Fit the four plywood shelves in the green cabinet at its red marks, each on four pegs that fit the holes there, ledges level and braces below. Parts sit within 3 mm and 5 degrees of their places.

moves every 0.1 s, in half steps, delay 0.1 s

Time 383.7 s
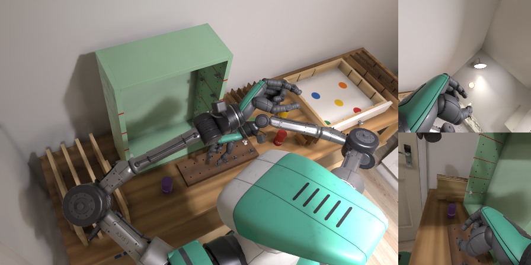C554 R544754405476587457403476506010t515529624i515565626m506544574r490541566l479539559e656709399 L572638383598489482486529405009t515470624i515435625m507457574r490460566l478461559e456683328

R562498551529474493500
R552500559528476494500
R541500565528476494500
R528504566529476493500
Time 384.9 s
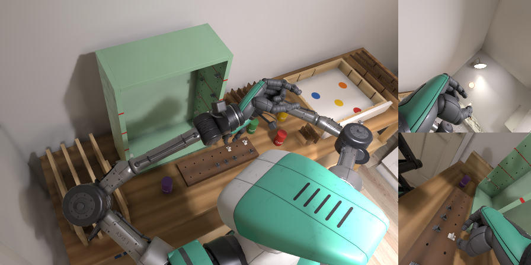C554 R559764432497600496410495457010t515529624i515565626m506544574r490541566l479539559e651707403 L572638383598489482486529405009t515470624i515435625m507457574r490460566l478461559e456683328

hold
R500498500498500499500
hold
R500498500500500500500
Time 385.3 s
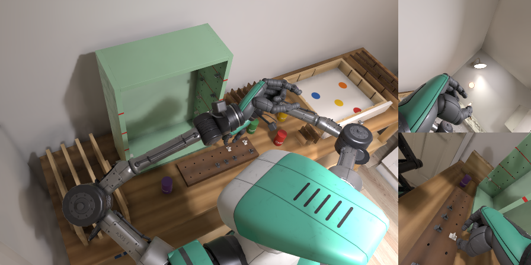C554 R559765432497600496410496457010t515529624i515565626m506544574r490541566l479539559e651708403 L572638383598489482486529405009t515470624i515435625m507457574r490460566l478461559e456683328

hold
R499502497
R502516494
R504530491500502500500
R504530491
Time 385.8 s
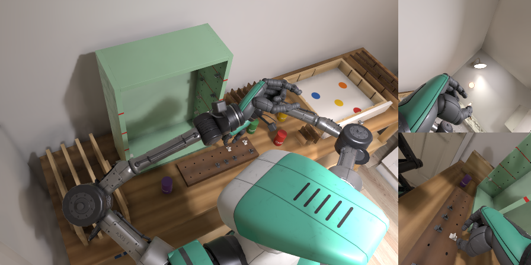C554 R559766431497600496410496457010t515529624i515565626m506544574r490541566l479539559e651708403 L572638383598489482486529405009t515470624i515435625m507457574r490460566l478461559e456683328

R503522492
R502516497
R501508498
hold
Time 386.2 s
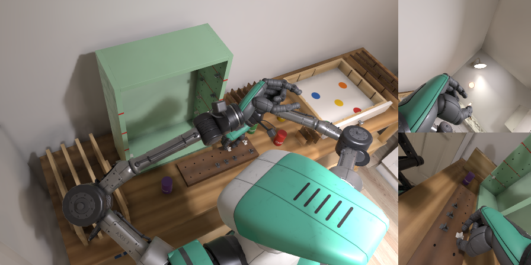C554 R560771430497600496409495458010t515529624i515565626m506544574r490541566l479539559e652709402 L572638383598489482486529405009t515470624i515435625m507457574r490460566l478461559e456683328

hold
hold
Rt500505500i501493500
R500500500
Ri501493499
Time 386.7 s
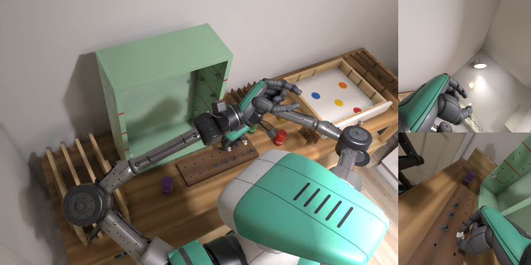C554 R560772430497600496409495458006t515531624i516562626m506544574r490541566l479539559e652710402 L572638383598489482486529405009t515470624i515435625m507457574r490460566l478461559e456683328

Rt499504500i500493499
Rt500501500i500497499
Rt500504498i500494498m500500498r500500499l500500499
Rm500500497r500500497l500500498
Rm500500497l500500497
Rm500500497r500500497
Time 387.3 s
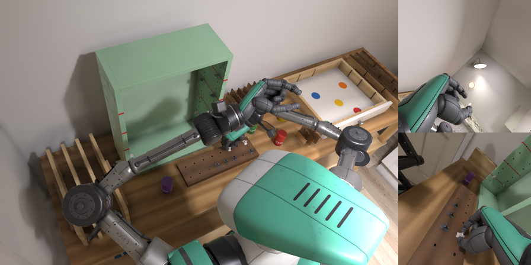C554 R560772430497600496409495458002t515534624i516558626m506544572r490541565l479539558e652710402 L572638383598489482486529405009t515470624i515435625m507457574r490460566l478461559e456683328

Rm500500497r500501498l500501498
Rr500501498
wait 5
R500498500
R500496500
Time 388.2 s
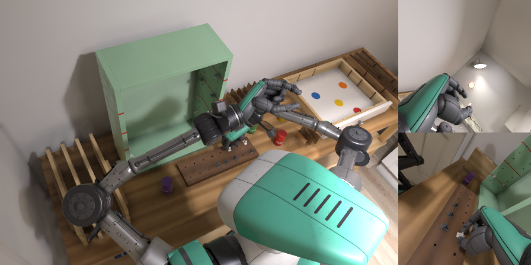C554 R560772430497600496409495458002t515534624i516558626m507544569r490541561l478540555e652710402 L572638383598489482486529405009t515470624i515435625m507457574r490460566l478461559e456683328

R501492498
R501492498
R500494500
hold
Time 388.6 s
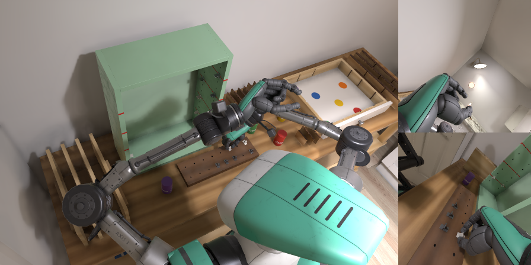C554 R560771430497600496409495458002t515533624i516557626m507544569r490541561l478540555e652709402 L572638383598489482486529405009t515470624i515435625m507457574r490460566l478461559e456683328

hold
hold
R501486498
R501470498
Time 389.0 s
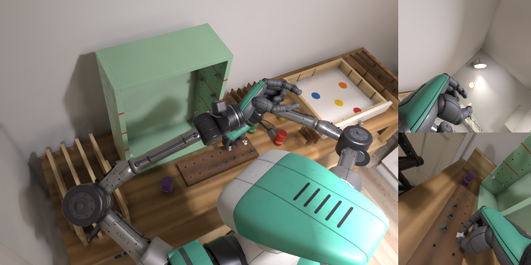C554 R560770430497600496409495458002t515533624i516557626m507544569r490541561l478540555e652709402 L572638383598489482486529405009t515470624i515435625m507457574r490460566l478461559e456683328

R502450501502500501500
R504436498499500502500
R505438484491510503500
R504450469479520506500
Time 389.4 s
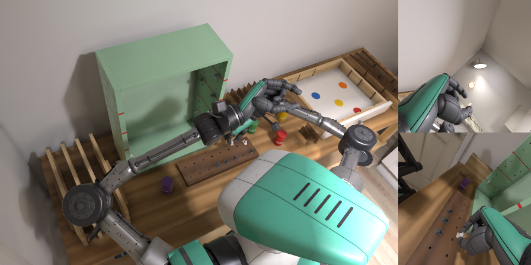C554 R560759429496600495409494459002t515533624i516557626m507544569r490541561l478540555e653707401 L572638383598489482486529405009t515470624i515435625m507457574r490460566l478461559e456683328

R495464456476524508500
R485474450473524508500
R476480446471524507500e519494486
R467482445470524509500e514492490
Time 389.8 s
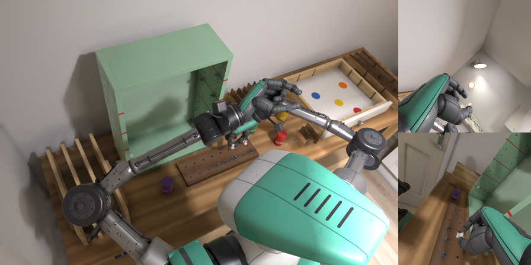C554 R558751419488597478404483478003t515533624i516557626m507544569r490541561l478540555e659705397 L572638383598489482486529405009t515470624i515435625m507457574r490460566l478461559e456683328

R456486447472524510500
R449486454472522510500
R442488461472522510500
R437488468472522510500
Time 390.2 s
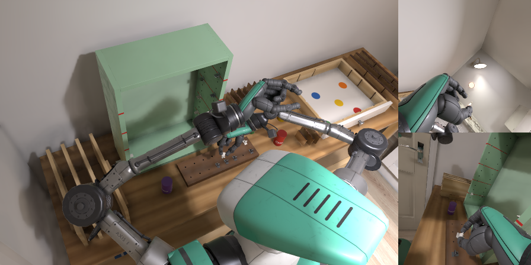C554 R548748408476589461403474500003t515533624i516557626m507544569r490541561l478540555e660705397 L572638383598489482486529405009t515470624i515435625m507457574r490460566l478461559e456683328

R434490473472522510500
R431490478472522510500
R429490484473522511500
R428490489472522513500
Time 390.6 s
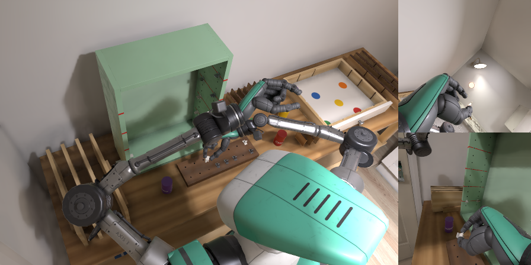C554 R532745402463577449407470521003t515533624i516557626m507544569r490541561l478540555e654708400 L572638383598489482486529405009t515470624i515435625m507457574r490460566l478461559e456683328

R426490492472522513500e458512523
R426490496472522513500
R425490501472522513500
R427492502471522512500
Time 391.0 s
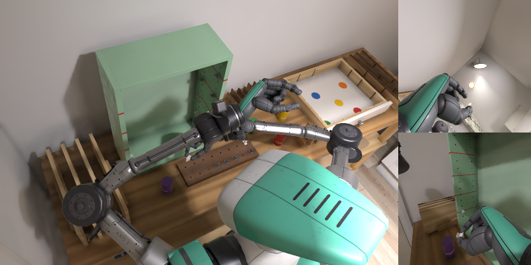C554 R516743400448561441415469542003t515533624i516557625m507544569r490541561l478540555e645711405 L572638383598489482486529405009t515470624i515435625m507457574r490460566l478461559e456683328

R426490506472522513500
R427492509472522513500
R429492513473522511500
R430490519473522511500
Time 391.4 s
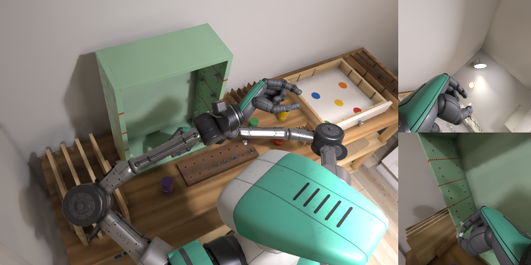C554 R499740402434543439426473562002t515533624i516557625m507544569r490541561l478540555e634717409 L572638383598489482486529405009t515470624i515435625m507457574r490460566l478461559e456683328

R432488522471522512500
R434490528471522512500
R435488536472522510500
R438486543470522509500
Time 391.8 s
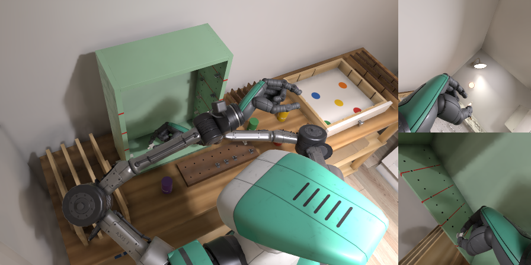C554 R484737407421524443439483577002t515533624i516557625m507544569r490541561l478540555e622722410 L572638383598489482486529405009t515470624i515435625m507457574r490460566l478461559e456683328

R443484551470520509500
R448486554470518509500
R455486557471514507500
R461484558474510507500
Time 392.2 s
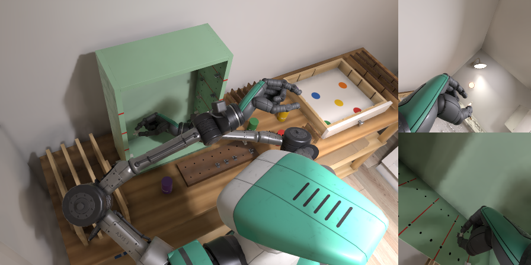C554 R471733418413506451450498587002t515533624i516557625m507544569r490541561l478540555e609726409 L572638383598489482486529405009t515470624i515435625m507457574r490460566l478461559e456683328

R462486542481504504500
R462492521490500501500
R467494502497498498500
R478498493501498498500
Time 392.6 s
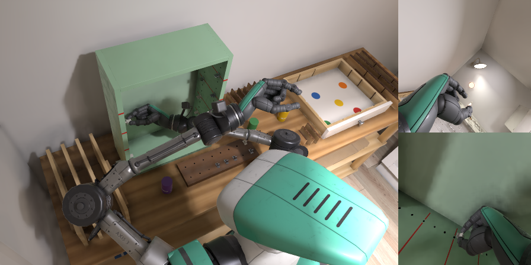C554 R463731425412499452452508587002t515533624i516557625m507544569r490541561l478540555e599727408 L572638383598489482486529405009t515470624i515435625m507457574r490460566l478461559e456683328

R491498496
hold
hold
hold
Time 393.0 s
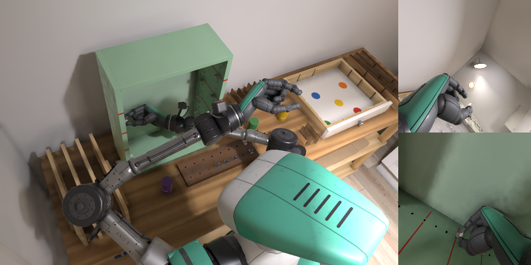C554 R461731424412499452452507587002t515533624i516557625m507544569r490541561l478540555e597726407 L572638383598489482486529405009t515470624i515435625m507457574r490460566l478461559e456683328

R497498498500502500500
R493496496499506502500
R493498493
R494500494500502500500
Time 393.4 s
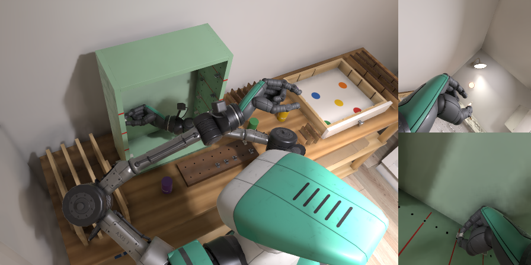C554 R460730424411498455455508589002t515533624i516557625m507544569r490541561l478540555e596726408 L572638383598489482486529405009t515470624i515435625m507457574r490460566l478461559e456683328

hold
hold
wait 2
R498500499
hold
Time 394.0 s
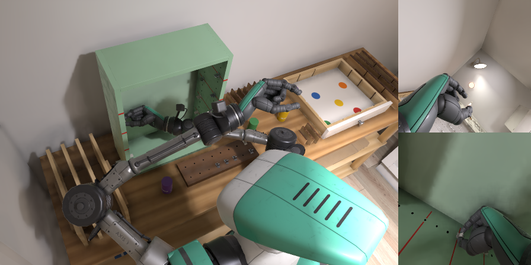C554 R459730423411499455455508589002t515533624i516557625m507544569r490541561l478540555e595725407 L572638383598489482486529405009t515470624i515435625m507457574r490460566l478461559e456683328

R498500499e497494501
Re499494502
R498498499
hold
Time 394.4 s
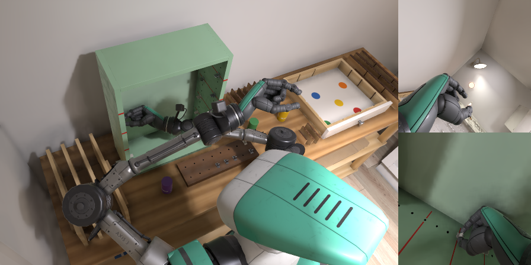C554 R459730423411499455455507589002t515533624i516557625m507544569r490541561l478540555e595725408 L572638383598489482486529405009t515470624i515435625m507457574r490460566l478461559e456683328

R501498498
R501500498
hold
R498500499
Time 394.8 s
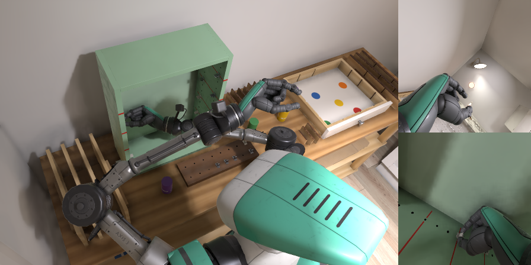C554 R459731423411499455455508589002t515533624i516557625m507544569r490541561l478540555e595725408 L572638383598489482486529405009t515470624i515435625m507457574r490460566l478461559e456683328

hold
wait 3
R498500499
hold
hold
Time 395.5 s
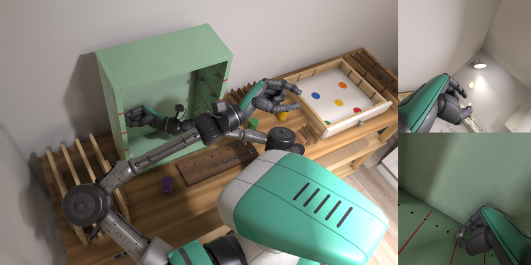C554 R458731423411499455455508589002t515533624i516557625m507544569r490541561l478540555e595725407 L572638383598489482486529405009t515470624i515435625m507457574r490460566l478461559e456683328

hold
R497498498
R495498497501500498500t501504500
R493498496
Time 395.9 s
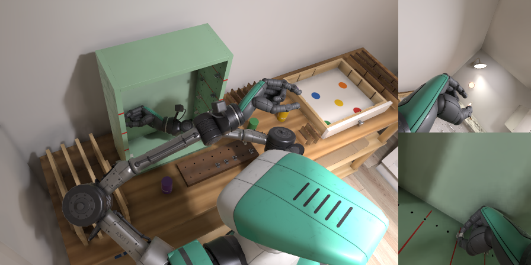C554 R458731423411499455455508589002t515533624i516557625m507544569r490541561l478540555e594725407 L572638383598489482486529405009t515470624i515435625m507457574r490460566l478461559e456683328

R493498496501500498500
R495498497
hold
hold
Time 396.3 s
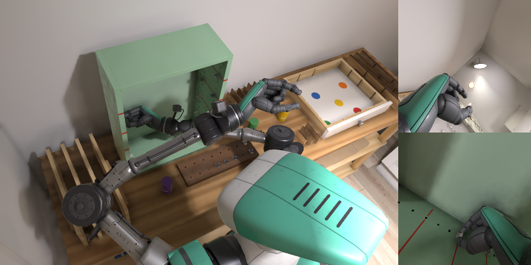C554 R457730422411500455455507589003t515533625i516557625m507544569r490541561l478540555e593723408 L572638383598489482486529405009t515470624i515435625m507457574r490460566l478461559e456683328

Rt500503499i500497499
Rt500501500i500499500
Rt500499500i500501500
Rt500499500i500501500
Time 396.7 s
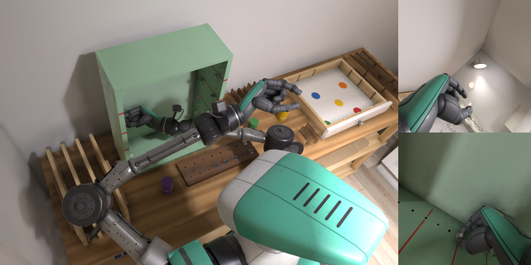C554 R457731422411500455455507589004t515532625i516557626m507544569r490541561l478540555e593723408 L572638383598489482486529405009t515470624i515435625m507457574r490460566l478461559e456683328

Rt500498500i500502500
Rt500497500i499503500
Rt500496500i499506500m500500501r500500501l500500501
Rt500498500m500500502r500500502l500500502
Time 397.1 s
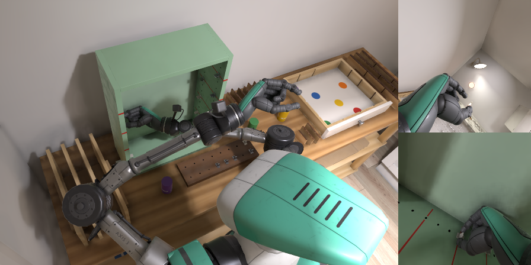C554 R457730422411500455455507589007t515530625i516560626m507544569r490541561l478540555e593723408 L572638383598489482486529405009t515470624i515435625m507457574r490460566l478461559e456683328

Rr500499503l501499503
Rt500501500m500500502r500499503l501499503
Rm500500502r500499503
R506500502m500500502
